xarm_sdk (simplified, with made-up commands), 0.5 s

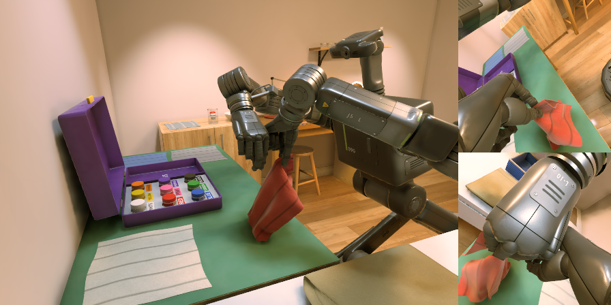R 582 147 198, -1 1 -100, 1 100 1, 0, tips 14 41 124, 23 49 125, 6 50 125, -10 41 60, -21 40 55. L 507 143 198, 1 -1 -100, 1 100 -1, 0, tips 15 -41 126, 16 -55 127, 7 -45 62, -10 -43 56, -22 -42 51. Base. Camera 837 734 440, -28 -91 -31, -95 31 -4
right.set_servo_cartesian([582.1, 146.7, 197.6, 179.3, -0.4, 179.4])
right.set_gripper_position(0)
right.move_thumb(14.5, 40.9, 124.2)
right.move_index(23.5, 49.4, 125.3)
right.move_middle(6.1, 50.0, 125.1)
right.move_ring(-9.8, 41.0, 60.2)
right.move_little(-21.3, 40.3, 54.5)
left.set_servo_cartesian([507.1, 143.3, 197.9, -179.2, 0.5, 179.5])
left.set_gripper_position(0)
left.move_thumb(14.7, -41.3, 125.7)
left.move_index(16.0, -55.3, 126.6)
left.move_middle(6.6, -45.1, 62.5)
left.move_ring(-9.9, -42.7, 55.9)
left.move_little(-21.7, -41.6, 50.7)
base.move(0.0, 0.0, 0.0)

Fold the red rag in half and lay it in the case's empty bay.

right.set_servo_cartesian([580.6, 148.0, 197.4, 179.3, 0.0, 179.5])
right.set_gripper_position(2)
right.move_thumb(15.5, 44.4, 123.2)
right.move_index(23.1, 47.6, 124.4)
right.move_middle(6.0, 48.3, 124.3)
right.move_ring(-9.9, 41.2, 60.0)
right.move_little(-20.9, 40.4, 54.4)
left.set_servo_cartesian([516.2, 142.9, 197.1, -179.2, 0.0, 179.9])
left.set_gripper_position(5)
left.move_thumb(17.7, -66.3, 115.7)
left.move_index(21.0, -28.3, 115.6)
left.move_middle(6.6, -44.9, 63.1)
left.move_ring(-10.3, -42.3, 55.9)
left.move_little(-21.1, -40.9, 51.2)
base.move(-6.3, 0.9, 0.0)
